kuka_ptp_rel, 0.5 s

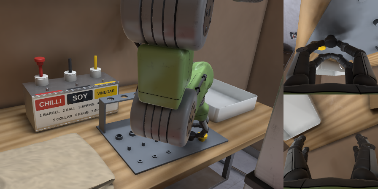R joints 3 72 11 6 145 108 75, 717 -233 257, 0 0 -100, 39 92 0, 126, tips 18 -74 147, 18 74 147, -18 74 147, -18 -74 147. L joints -57 -51 51 93 22 -78 -68, 256 -69 61, 24 -36 -90, 84 54 0, 27, tips 18 21 146, 18 -22 146, -18 -5 140, -18 5 140. Torso joints 820. Base. Camera -247 537 501, 74 -55 -39, -57 -82 6

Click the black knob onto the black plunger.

R: PTP_REL {A1 0.00, A2 0.17, A3 -0.35, A4 0.16, A5 0.01, A6 -0.02, A7 0.00}
L: PTP_REL {A1 16.51, A2 -2.34, A3 8.23, A4 4.32, A5 8.61, A6 -13.20, A7 -2.20}
L: GRIP(11.4)
L: SET_thumb({thumb_x 0.0, thumb_y -0.1, thumb_z 1.6})
L: SET_middle({middle_x 0.0, middle_y 1.6, middle_z 0.7})
L: SET_ring({ring_x 0.0, ring_y 0.0, ring_z 1.4})
